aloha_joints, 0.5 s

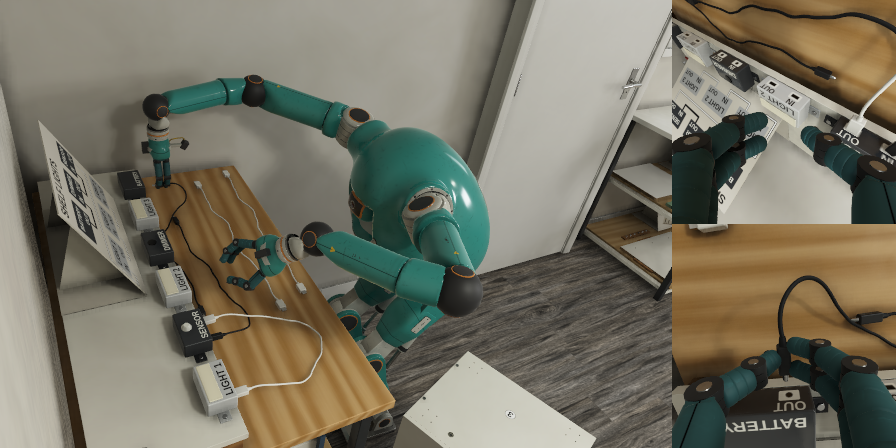R joints 119 64 -87 60 104 -88 -74, 651 -314 75, 0 1 -100, -10 99 1, 5, tips 0 -11 144, 12 11 146, -12 11 146. L joints 93 99 -58 129 74 -37 -6, 552 202 155, 65 -45 -61, -1 80 -60, 29, tips 0 24 145, 12 -22 147, -12 -23 147. Torso joints 359. Base. Camera 764 1151 985, -35 -74 -57, -93 34 13
[1.617, 1.736, -1.016, 2.259, 1.287, -0.650, -0.107, 0.23, 0.000, 0.024, 0.145, 0.012, -0.022, 0.147, -0.012, -0.023, 0.147, 2.076, 1.109, -1.522, 1.050, 1.809, -1.531, -1.286, 0.04, 0.000, -0.011, 0.144, 0.012, 0.011, 0.146, -0.012, 0.011, 0.146, 0.359, 0.000, 0.000, 0.000]

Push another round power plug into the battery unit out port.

[1.617, 1.736, -1.017, 2.258, 1.288, -0.649, -0.108, 0.23, 0.000, 0.023, 0.145, 0.012, -0.022, 0.147, -0.012, -0.023, 0.147, 2.068, 1.050, -1.518, 0.954, 1.800, -1.530, -1.325, 0.00, 0.000, 0.029, 0.113, 0.012, -0.025, 0.123, -0.012, -0.024, 0.124, 0.359, 0.000, 0.000, 0.000]
